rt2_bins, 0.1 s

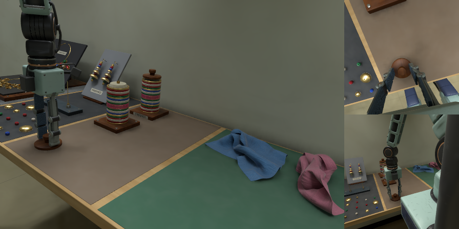R 363 112 32, 0 -1 -100, -4 -100 1, 49. Base. Camera 14 -524 355, 78 53 -34, 59 -80 9

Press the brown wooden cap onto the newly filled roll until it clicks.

0 128 128 128 128 128 128 173 128 128 128
